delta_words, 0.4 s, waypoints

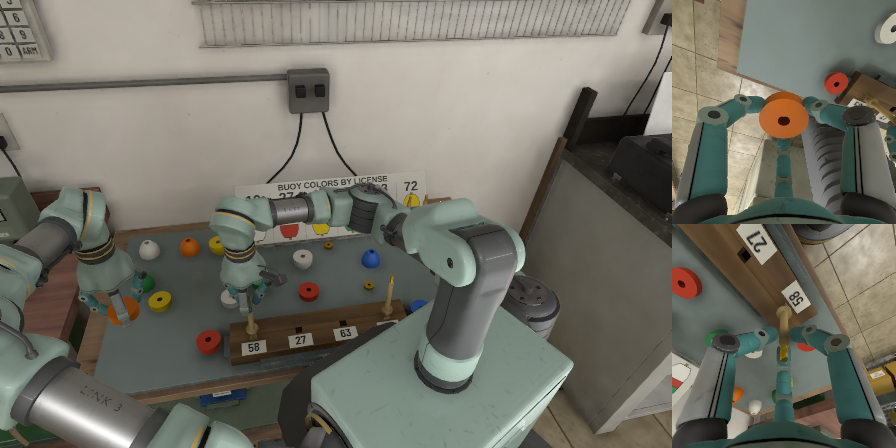R -171 724 603, 0 100 0, -82 0 -57, 16, tips 0 -17 146, 13 8 146, -13 7 146. L -399 663 531, 0 100 0, 45 0 89, 48, tips 0 32 146, 28 -16 146, -28 -17 146. Base. Camera 890, 2 63 77, 100 -3 0

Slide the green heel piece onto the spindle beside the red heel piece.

R left 2 up 62 away 40 ccw 11 open 52t500475501i523513501m477514501 L right 0 close 15t500481492i476514489m525513489 B500500500
